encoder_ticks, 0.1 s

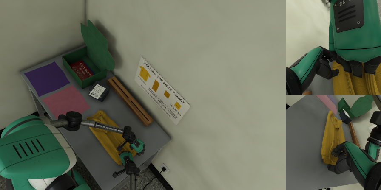R joints 47 58 -72 107 75 -38 -33, 431 -124 34, 13 2 -99, 32 95 6, 36, tips 15 21 124, 21 72 125, 4 72 125, -13 73 122, -28 74 109. L joints 59 2 -68 58 59 -53 -28, 536 -118 37, 9 9 -99, -30 95 6, 35, tips 15 -22 124, 21 -72 125, 4 -72 125, -13 -72 122, -27 -74 109. Torso joints 313. Base. Camera 7 -356 1534, 48 30 -82, 74 -64 19
2585,2703,1234,3268,2906,1620,1674,36,15,21,124,21,72,125,4,72,125,-13,73,122,-28,74,109,2714,2072,1275,2707,2724,1441,1728,35,15,-22,124,21,-72,125,4,-72,125,-13,-72,122,-27,-74,109,313,0,0,2048

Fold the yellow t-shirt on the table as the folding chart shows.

2578,2700,1231,3262,2902,1628,1670,36,15,22,124,21,72,125,4,72,125,-13,72,121,-28,74,109,2710,2067,1274,2695,2725,1449,1720,35,15,-22,124,21,-72,125,4,-72,125,-13,-72,122,-27,-74,109,313,0,0,2048
